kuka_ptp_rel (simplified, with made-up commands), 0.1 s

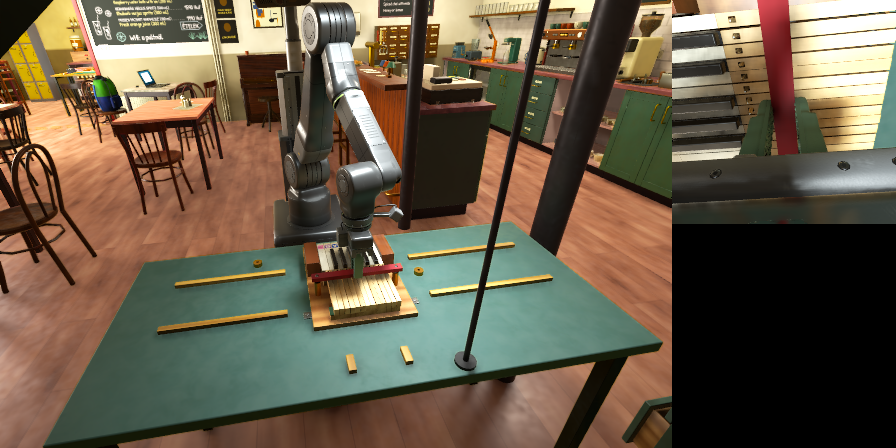R joints -19 32 101 0 48 109, 475 75 822, 0 -1 -100, 100 0 0, 19. Torso joints 355. Base. Camera 1131 -67 1323, -86 13 -49, 16 99 -3

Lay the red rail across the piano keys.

PTP_REL {A1 -0.02, A2 0.21, A3 0.11, A4 0.00, A5 -0.33, A6 0.02}
GRIP(0.0)
